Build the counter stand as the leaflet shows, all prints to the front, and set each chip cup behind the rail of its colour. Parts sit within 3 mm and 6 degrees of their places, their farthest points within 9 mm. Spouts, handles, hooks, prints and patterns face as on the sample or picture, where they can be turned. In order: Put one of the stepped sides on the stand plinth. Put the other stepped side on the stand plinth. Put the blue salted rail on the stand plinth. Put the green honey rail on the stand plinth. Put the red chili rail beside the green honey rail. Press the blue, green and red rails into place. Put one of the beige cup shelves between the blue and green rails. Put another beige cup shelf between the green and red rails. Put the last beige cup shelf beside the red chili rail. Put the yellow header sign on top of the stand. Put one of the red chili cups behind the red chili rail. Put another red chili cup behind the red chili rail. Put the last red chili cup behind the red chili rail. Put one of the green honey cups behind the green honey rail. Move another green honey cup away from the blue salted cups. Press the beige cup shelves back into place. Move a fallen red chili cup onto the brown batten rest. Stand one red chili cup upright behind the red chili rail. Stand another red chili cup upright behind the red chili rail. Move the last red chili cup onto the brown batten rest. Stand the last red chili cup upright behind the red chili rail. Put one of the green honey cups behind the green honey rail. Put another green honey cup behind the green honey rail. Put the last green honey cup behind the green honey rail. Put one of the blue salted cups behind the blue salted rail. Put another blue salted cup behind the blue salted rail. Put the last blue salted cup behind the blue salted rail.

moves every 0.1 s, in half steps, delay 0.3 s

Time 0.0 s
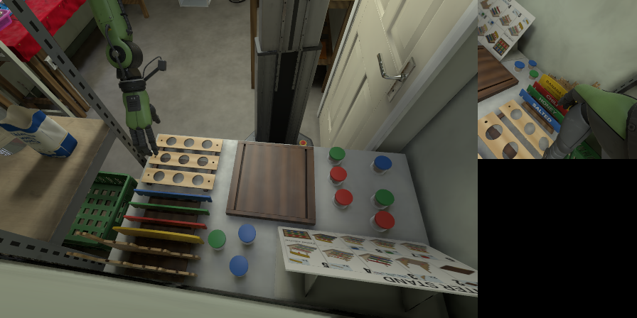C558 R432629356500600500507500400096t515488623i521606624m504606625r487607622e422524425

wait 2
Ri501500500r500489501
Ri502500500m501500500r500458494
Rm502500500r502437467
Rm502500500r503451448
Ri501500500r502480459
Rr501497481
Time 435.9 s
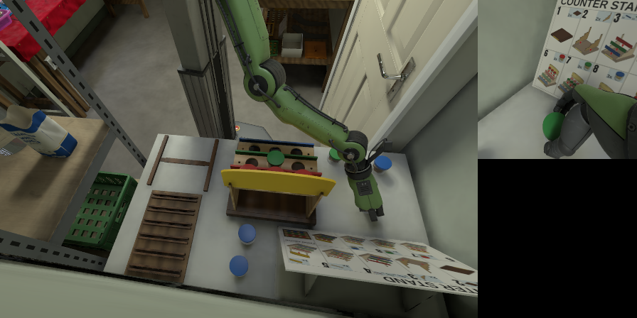C558 R592668314541591511504510401054t515512624i524580625m506581625r490540566e513599374

Rt500499500i499495500m500499500
Rt500502500i499499500m500499500
Rt501508499i499499499m500497499r500500499
Rt501513498i500497499m500495498r500500497
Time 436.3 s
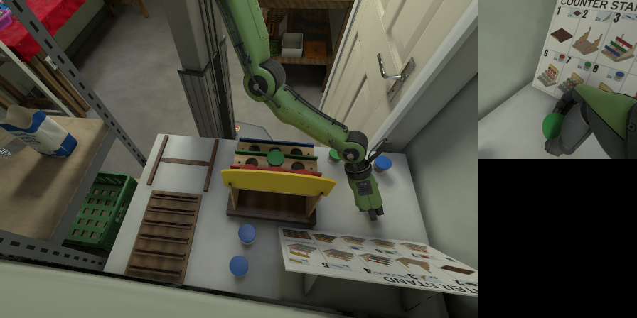C558 R592668314541591511504510401047t515514625i524575626m506577626r490540566e513599374

R500496500t501513498i500495499
R500488500i500493499m500494498r500500497
R499478502t500511499m500493499r500500497
R497472505498502499500
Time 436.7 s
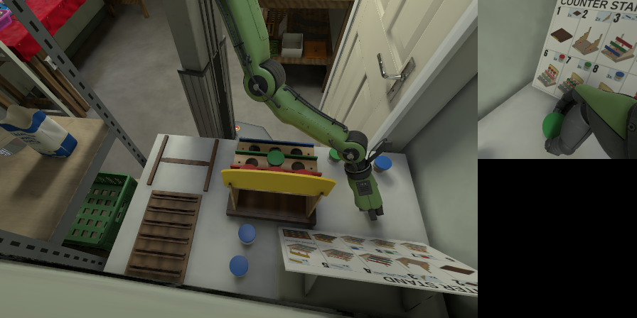C558 R592668314541591511504510401045t515516624i524576625m506577625r490540563e513599374

R491464511499504497500r500500497
R485458516498506496500
R478452524499506494500t500512498i499495499r500501497
R470450528500508496500
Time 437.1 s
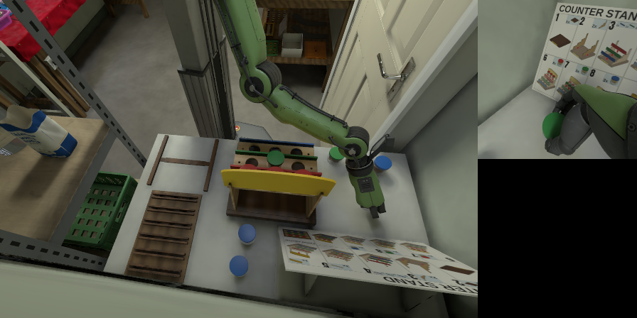C558 R591662315541591510503509400045t515516624i524575625m506576625r490540560e509601374

R464448534500508496500
R456448538500510496500r500501499
R451450542502510497500
R444448542501512498500
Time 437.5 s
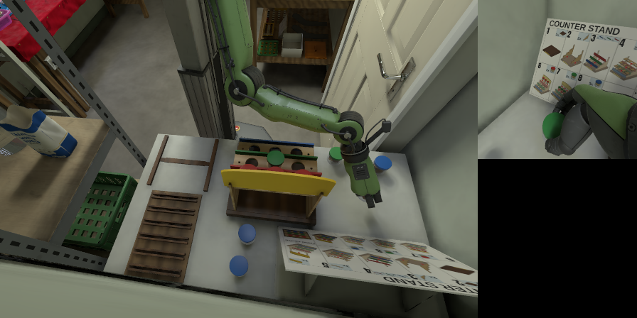C558 R585652320545589507498509400045t515516624i524575625m506576625r490541557e497603375

R437450545503514499500r500501499
R431452544503516499500
R427454543503518499500
R426458538502518501500
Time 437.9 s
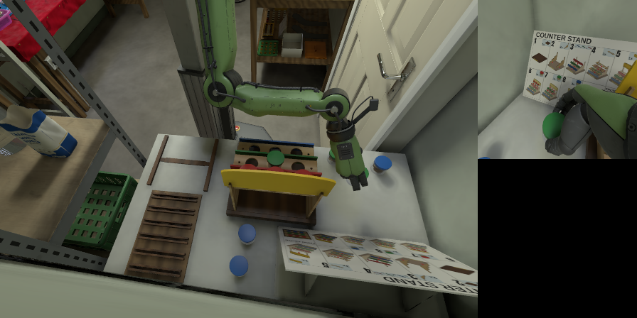C558 R573641329547588503489510401045t515516624i524575625m506576625r490542556e482604374

R424462532501518503500
R425468528500518504500
R425472523498520506500
R426476519498520506500
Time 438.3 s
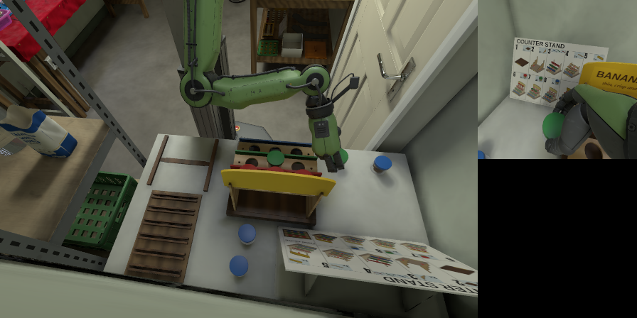C558 R558632336547588498476510403045t515516624i524575625m506576625r490543556e468599371

R423478517496520507500
R416480515495520508500
R415484514495522508500
R416488512495522508500
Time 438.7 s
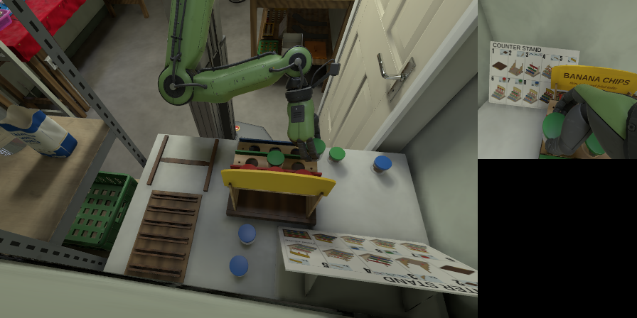C558 R542626340543590490462507408045t515516624i524575625m506576625r490543556e457592367

R417494511495524508500
R417500511496526509500
R421508511497528508500
R430516512500526504500
